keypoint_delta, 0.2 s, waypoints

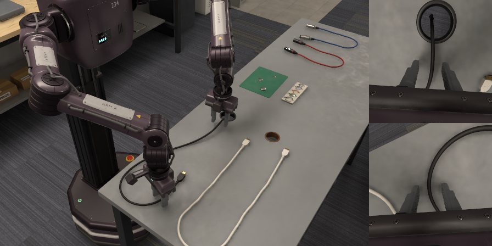R -75 942 703, 0 100 0, -58 0 81, 41. L 139 929 1056, 0 100 0, 87 0 -49, 42. Base. Camera 956, 0 66 75, 100 0 0

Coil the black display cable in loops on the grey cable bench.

R500500500499500500499500500 L500500500500499500500499500
